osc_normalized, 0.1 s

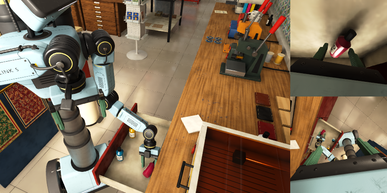R 414 81 1176, 0 0 -100, 0 -100 0, 110. L 344 341 587, 45 -21 -87, 69 70 18, 66. Camera 826 94 1585, -69 31 -65, 40 91 1

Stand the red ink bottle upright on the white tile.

[0.000, 0.000, 0.000, 0.000, 0.000, 0.000, -1.00, 0.014, -0.007, -0.024, 0.000, 0.000, 0.000, -0.16]
